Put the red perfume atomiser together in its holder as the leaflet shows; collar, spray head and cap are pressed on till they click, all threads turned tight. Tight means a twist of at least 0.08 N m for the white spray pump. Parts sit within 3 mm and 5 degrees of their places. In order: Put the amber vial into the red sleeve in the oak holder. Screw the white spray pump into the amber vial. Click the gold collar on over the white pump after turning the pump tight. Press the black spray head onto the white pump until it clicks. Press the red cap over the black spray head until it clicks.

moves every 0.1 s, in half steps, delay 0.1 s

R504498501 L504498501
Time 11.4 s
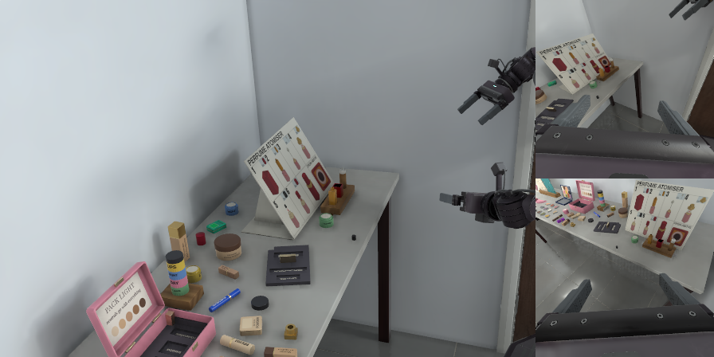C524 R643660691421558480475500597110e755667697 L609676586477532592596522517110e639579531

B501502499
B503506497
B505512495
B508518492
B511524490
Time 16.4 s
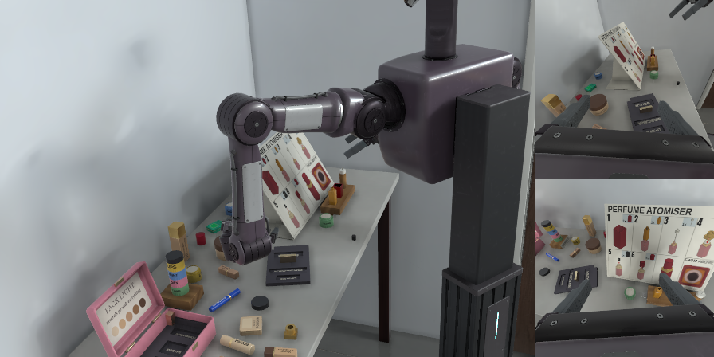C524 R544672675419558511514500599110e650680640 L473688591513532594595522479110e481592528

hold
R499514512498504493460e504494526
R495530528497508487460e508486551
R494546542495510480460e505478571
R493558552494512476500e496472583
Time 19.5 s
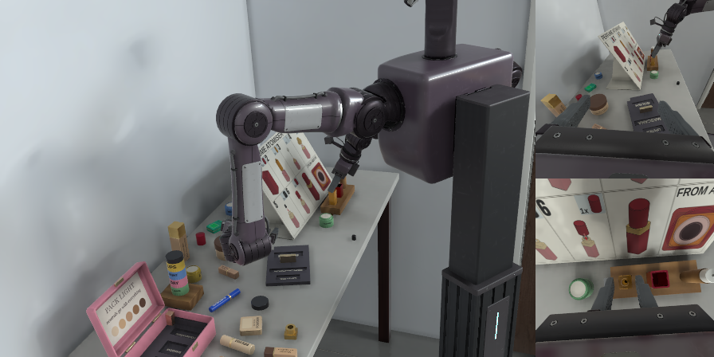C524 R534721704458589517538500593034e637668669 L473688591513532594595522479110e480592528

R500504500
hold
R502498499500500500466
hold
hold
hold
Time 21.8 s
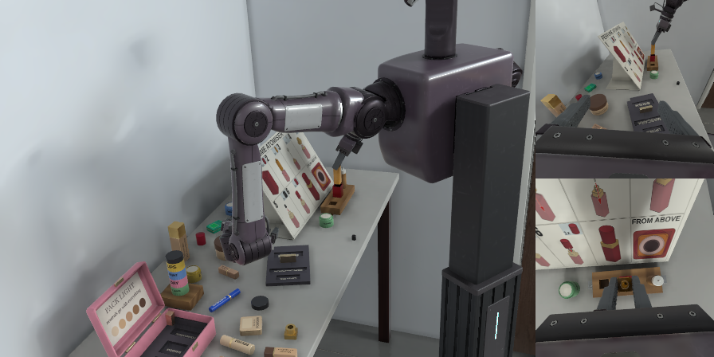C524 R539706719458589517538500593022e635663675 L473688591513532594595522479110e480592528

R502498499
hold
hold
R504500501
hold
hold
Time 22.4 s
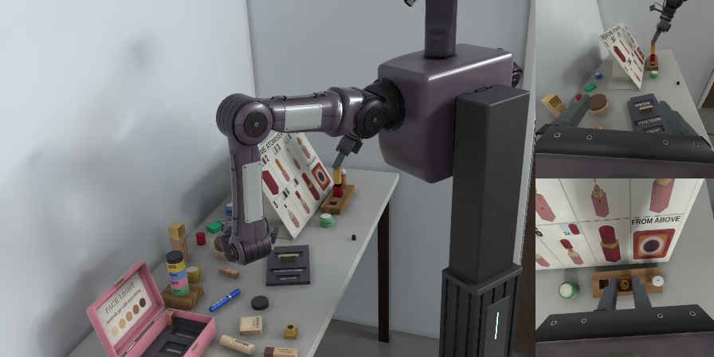C524 R539706719458589517538500593022e635663675 L473688591513532594595522479110e480592528

hold
R502506499
R502514499
R502520499
R504522501
R504526499
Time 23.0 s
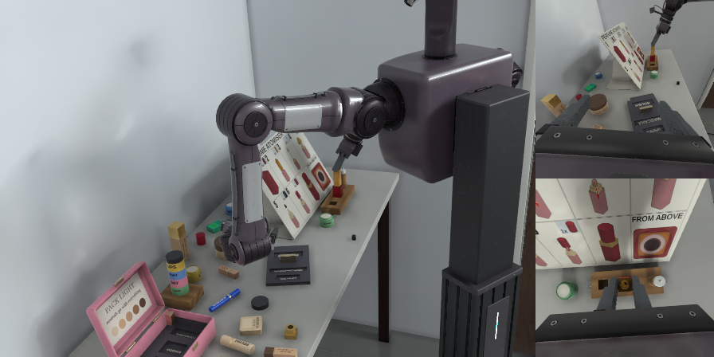C524 R539709719458589517538500593022e636663675 L473688591513532594595522479110e480592528

R502530499
R502534499
R502538500e502510490
R502536499
R502530499
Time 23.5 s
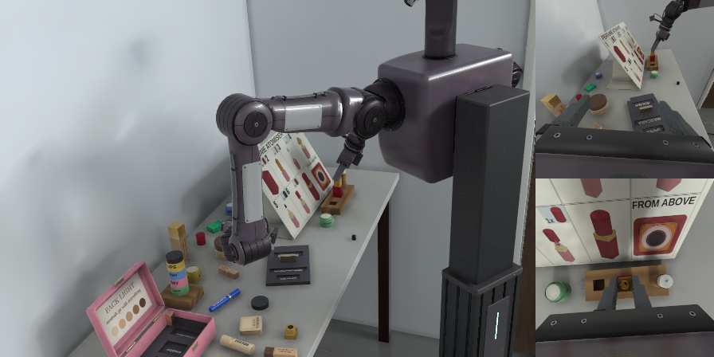C524 R539719719458589517538500593022e637665673 L473688591513532594595522479110e480592528

R502516500
hold
hold
R502500499500500500513
hold
hold
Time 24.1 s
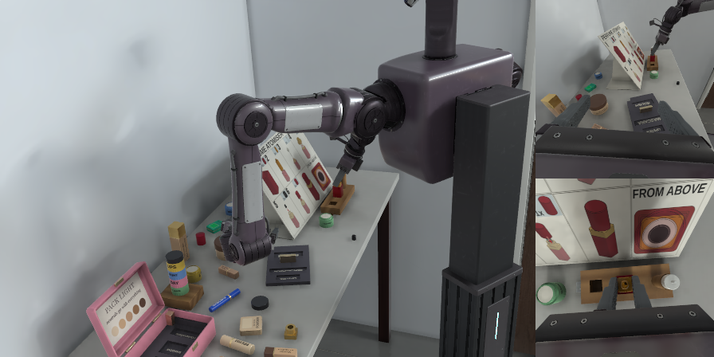C524 R539723719458589517538500593022e638665672 L473688591513532594595522479110e480592528

hold
hold
hold
R504488499
R504470499
R505456505499502498500
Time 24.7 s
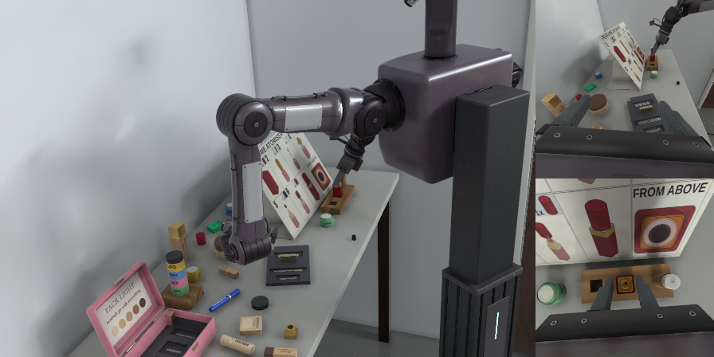C524 R539722719458589517538500593035e638665672 L473688591513532594595522479110e480592528

R507452512494504490500
R511460521490506481500
R515472531487508476500
R519480533486510474505
R520484534486510472500
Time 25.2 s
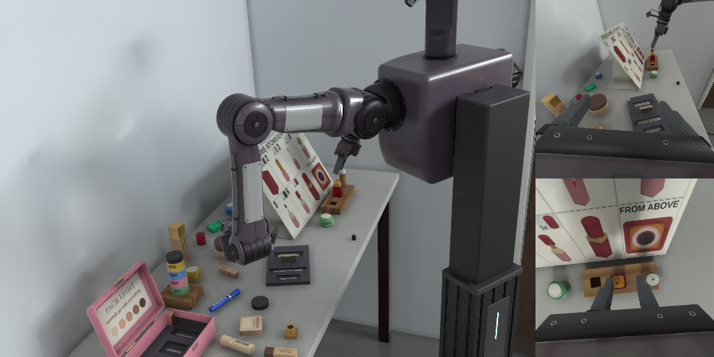C524 R541712724469594513542501591035e628659678 L473688591513532594595522479110e480592528

R519486531486510472500
R519488531486510472500
R518494527488508474500
R515502516492506482500
R513504507496504491500
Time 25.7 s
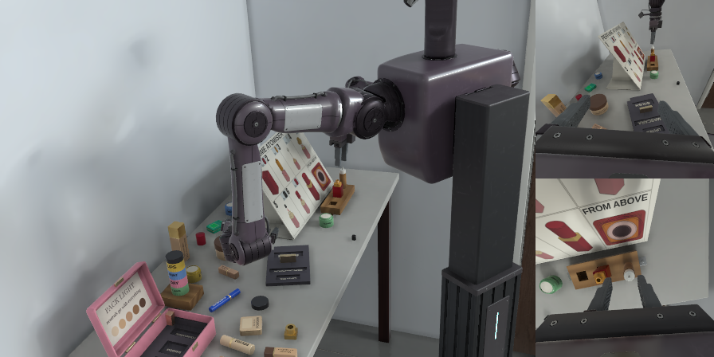C524 R545709733495600502550501586040e608639686 L473688591513532594595522479110e480592528

R510502502
hold
R505500497500500500500
hold
hold
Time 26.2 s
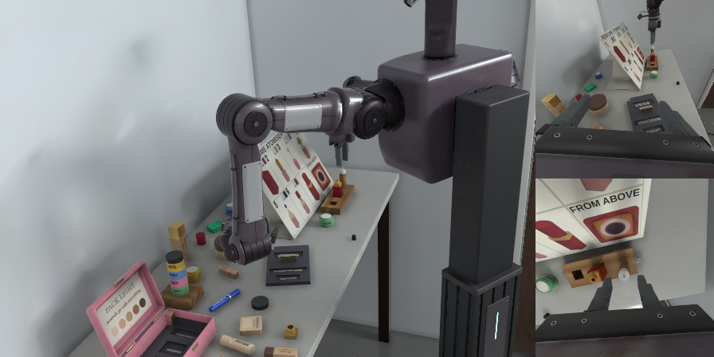C524 R546710734499600500552500586040e605635686 L474688591513532594595522479110e480592528

R502516499500500500491
R503534497
R505542497
R504536499
R504520499
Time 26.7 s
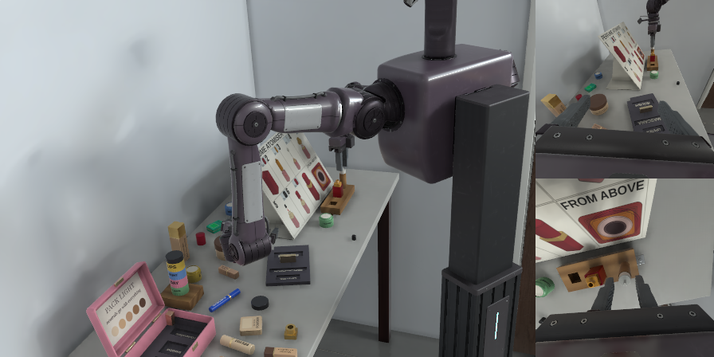C524 R546716734500600500552500586031e604636685 L473688591513532594595522479110e480592528

hold
hold
R505498497500500500468
hold
R503498497
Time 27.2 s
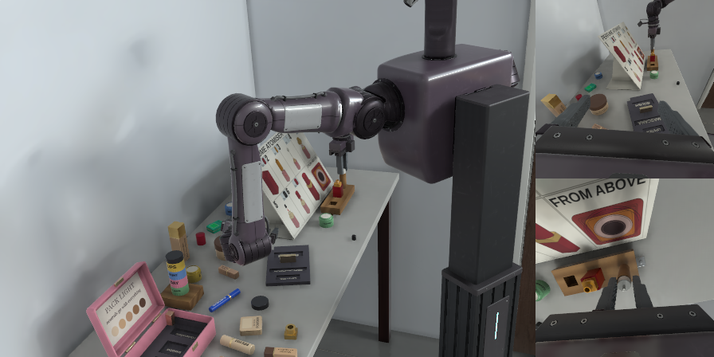C524 R546719734500600500552500586020e604636685 L473688591513532594595522479110e480592528

hold
hold
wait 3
R505498495
hold
hold
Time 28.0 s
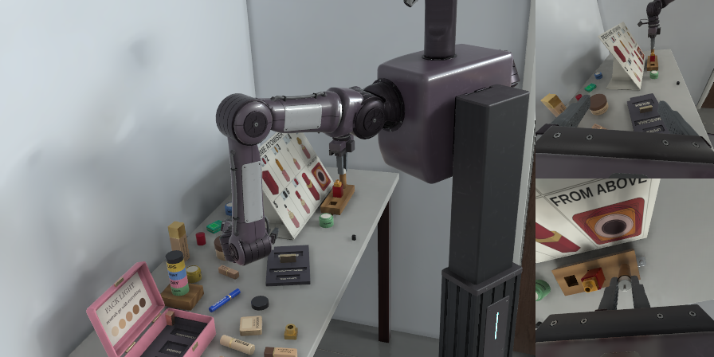C524 R546719734500600500552500586020e604637685 L473688591513532594595522479110e480592528

R503496497
hold
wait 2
Re487480501
Re481472502
Re477470501
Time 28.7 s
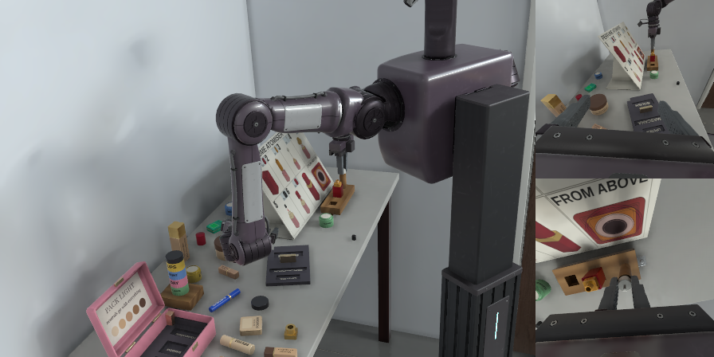C524 R546719734500600500552500586020e603636685 L473688591513532594595522479110e480592528

Re474472496
R505498497e473472493
Re473476491
Re474480489
Re482488491
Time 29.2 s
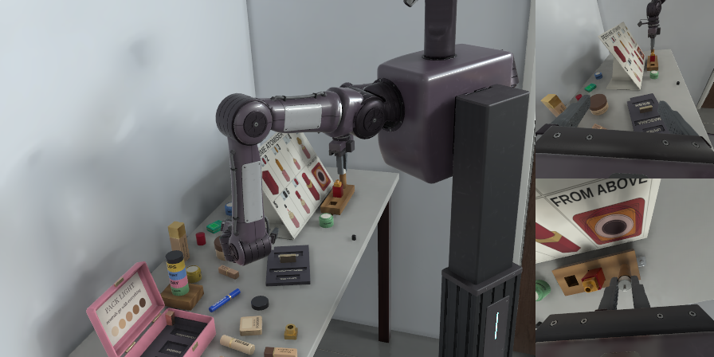C524 R546719734500600500552500586020e598629684 L473688591513532594595522479110e480592528

Re489494495
hold
hold
R505476495
R505454495
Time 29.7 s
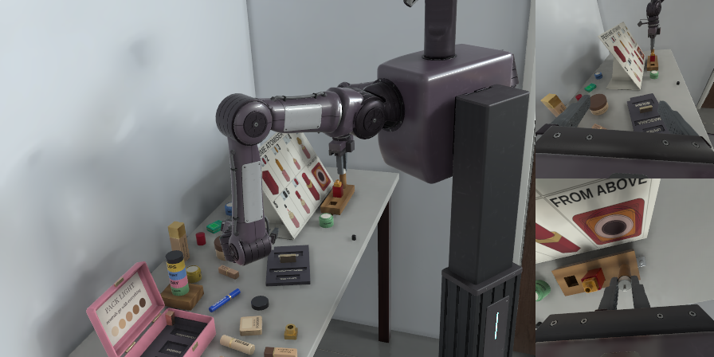C524 R546719734500600500552500586020e596627683 L473688591513532594595522479110e480592528

R507436496
R505430497502500500500e519470521
R501440496e506452516
R504458491e503454513
R505470487498500500500e502468509
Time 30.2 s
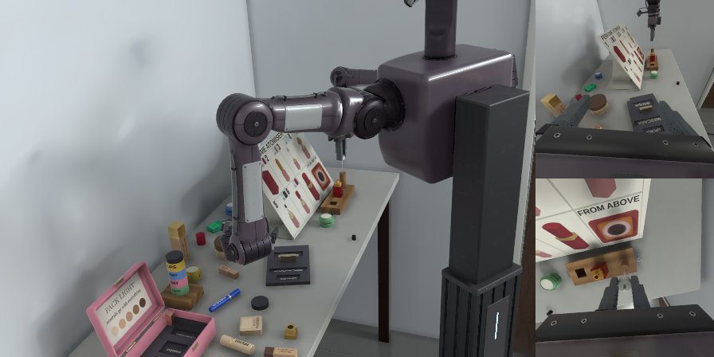C524 R546704734500600501552499586020e604622690 L474688591513532594595522479110e480592528

R500480482e501482504
R493488469e505488503
R485494453e508490502
R483498444e501490502
R483502451e494492499
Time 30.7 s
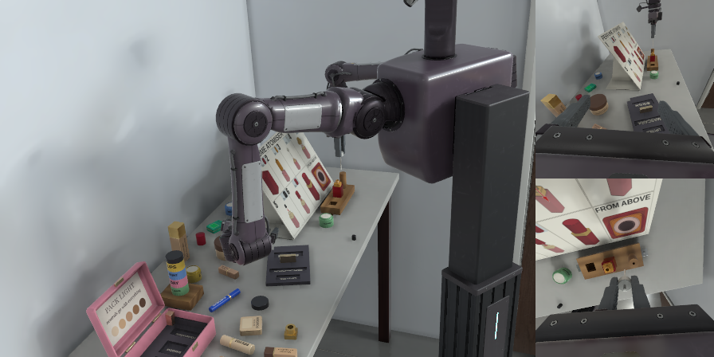C524 R544699727500600500552500586020e607617693 L473688591513532594595522479110e480592528

R488508464e491494496
R495516478e489498495
R500516490
hold
R502502499
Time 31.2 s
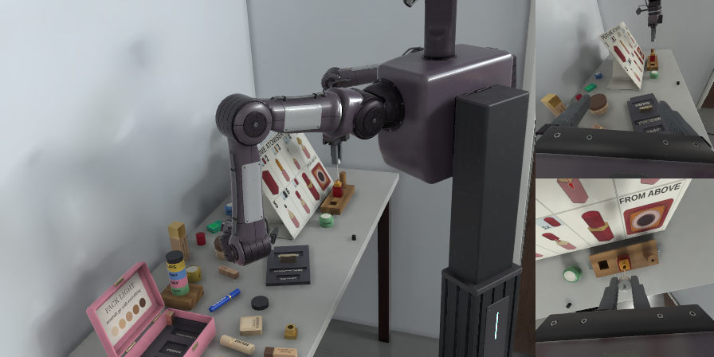C524 R540703718500600500552500586020e607616693 L473688591513532594595522479110e480592528

hold
hold
hold
R504498499
R504498501
hold
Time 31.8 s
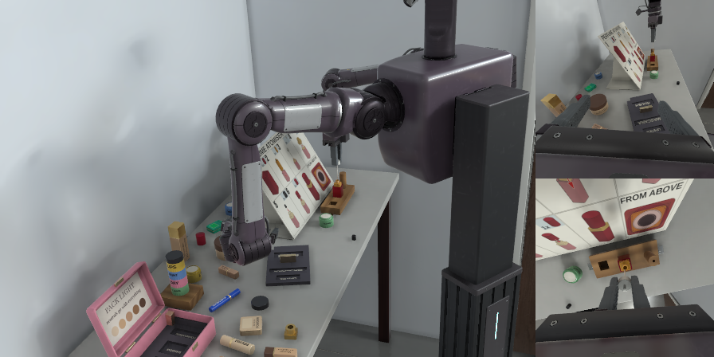C524 R540703718500600500552500586020e607616693 L473688591513532594595522479110e480592528

hold
R502512499500502502500e493500496
R500528498501502504500e492502498
R502544499e489506495
R504552499e480516491
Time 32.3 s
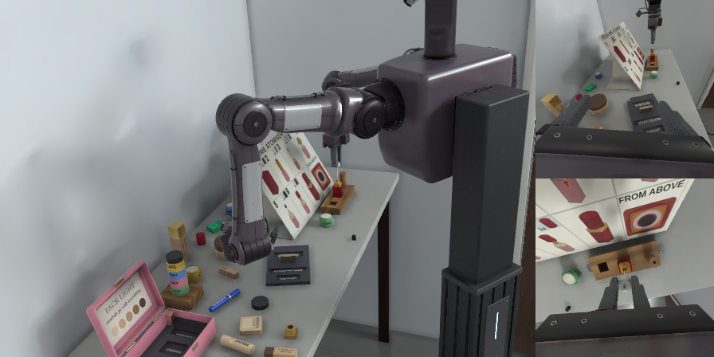C524 R540706719499600500552500585020e607616693 L473688591513532594595522479110e480592528

R502550500
R502544499
R504526499
hold
hold
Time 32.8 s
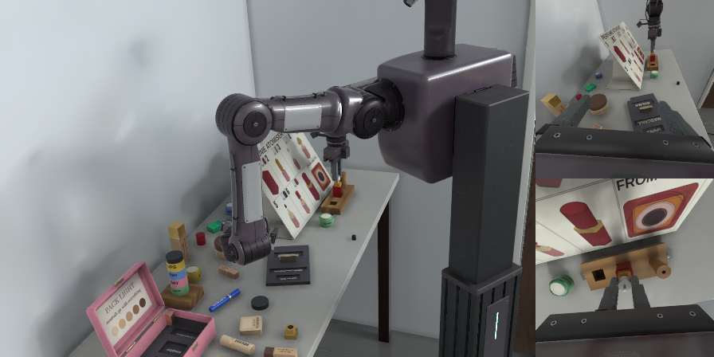C524 R540718719498600500552501585020e604620690 L473688591513532594595522479110e480592528

hold
R502498499
R502500499
R503504497
R505508497
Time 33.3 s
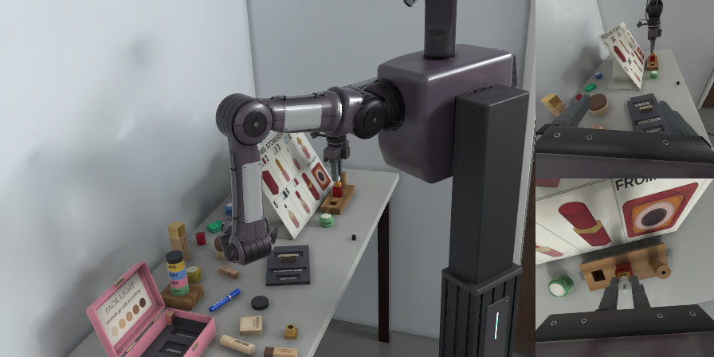C524 R540719719498600501552500585020e604621690 L473688591513532594595522479110e480592528

R504506499
hold
R502498499500498500500
hold
hold
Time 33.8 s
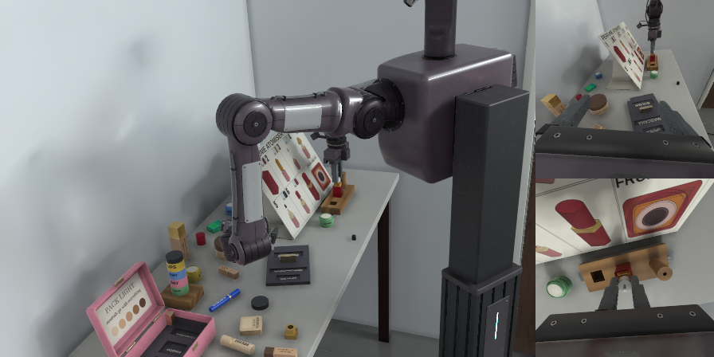C524 R540720719498600500552500586020e603621690 L473688591513532594595522479110e480592528

R505502497500500498500 L506504491497488495460
R505506497499506498500 L508510485494478490460
R505506497499530498500 L509512480495472488460
R504504499500560500500 L512514478493468486460
R505504497500586500500 L512516478494466484460
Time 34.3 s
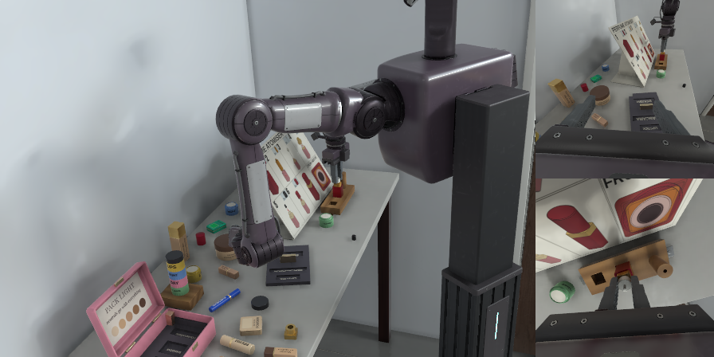C524 R540720719500600500564500576020e602622689 L475691587499535594599514495086e480592528

R504504499498602500500 L512516478493466486467
R505504497498608500500 L512516476493466486500
R505504497500610500500 L512518476492466484500
R505504497500612500500 L510516476491466485500
R505504497500612500500 L513516474493466486500
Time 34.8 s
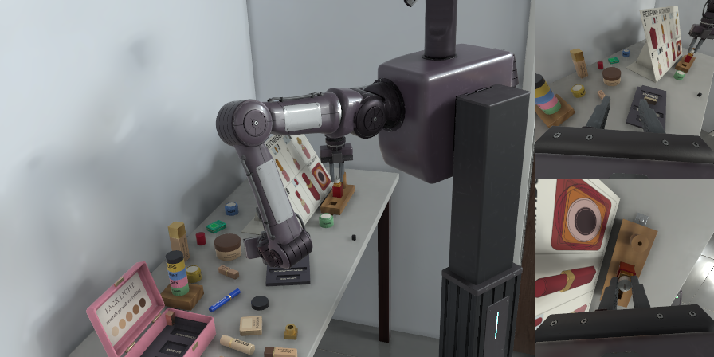C524 R540720719500600500600500491020e602627688 L477695581475543587596500527046e480594528

R505504497500612500500 L513516474493466486500
R503502497500612502500 L513518474493466486500
R503502497500610502500 L513518474493468486500
R502502499500610502500 L513516474492468484500
R502502499498610501500 L513516474492466484500
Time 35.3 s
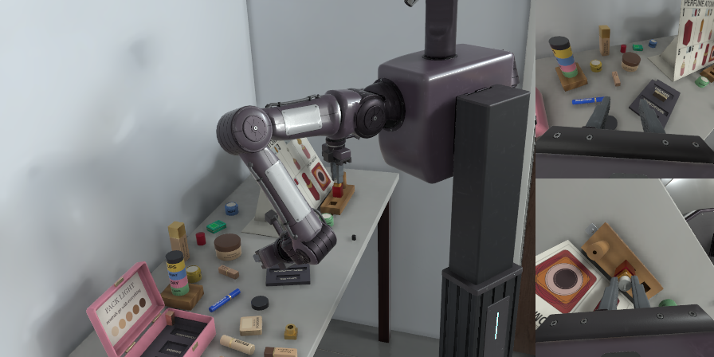C524 R540720719500600501543500410020e603631687 L480701574457554572582491556046e480598528

R502502499500612502500 L515518473493466486500
R502502499500612500500 L515518473493466486500
R502502499500610500500 L515516473493466486500
R502502499500610502500 L515516471491468485500
R502502500501612502500 L517518471491466485500
